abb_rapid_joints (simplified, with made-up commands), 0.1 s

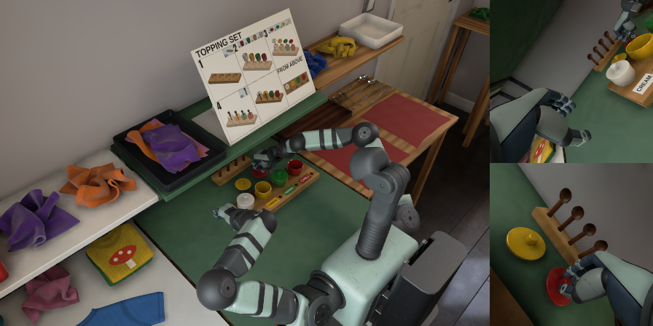R joints 127 25 47 89 40 2 -32, 634 -149 25, 10 1 -99, 99 14 10, 9, tips 13 27 104, 17 49 105, 3 49 105, -11 43 102. L joints 149 48 70 136 72 7 -7, 447 169 134, 25 -3 -97, -96 9 -26, 45, tips 13 -11 105, 18 -68 105, 3 -68 105, -10 -69 102. Torso joints 503. Base. Camera -198 677 1165, 54 -49 -69, -68 -74 -1
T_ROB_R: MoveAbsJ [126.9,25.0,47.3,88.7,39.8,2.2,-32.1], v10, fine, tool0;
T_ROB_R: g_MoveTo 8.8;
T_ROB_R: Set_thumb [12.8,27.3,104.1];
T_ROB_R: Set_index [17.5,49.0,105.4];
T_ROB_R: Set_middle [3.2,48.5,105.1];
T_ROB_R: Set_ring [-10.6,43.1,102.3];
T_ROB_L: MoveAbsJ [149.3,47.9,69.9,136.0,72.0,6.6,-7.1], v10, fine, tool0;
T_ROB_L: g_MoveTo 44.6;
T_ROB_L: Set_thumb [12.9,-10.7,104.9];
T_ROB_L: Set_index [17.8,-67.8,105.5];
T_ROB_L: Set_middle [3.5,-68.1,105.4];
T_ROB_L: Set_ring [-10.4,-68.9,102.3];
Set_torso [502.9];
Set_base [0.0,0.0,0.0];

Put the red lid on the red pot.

T_ROB_R: g_MoveTo 0.0;
T_ROB_R: Set_thumb [13.9,42.7,98.7];
T_ROB_R: Set_index [17.0,38.4,101.4];
T_ROB_R: Set_middle [3.5,44.4,103.0];
T_ROB_R: Set_ring [-10.6,42.8,102.2];
T_ROB_L: g_MoveTo 44.4;
T_ROB_L: Set_thumb [13.0,-10.0,104.4];
T_ROB_L: Set_index [17.8,-67.6,105.4];
T_ROB_L: Set_middle [3.4,-68.6,105.3];
T_ROB_L: Set_ring [-10.4,-68.7,102.2];
Set_base [-0.1,0.2,0.0];
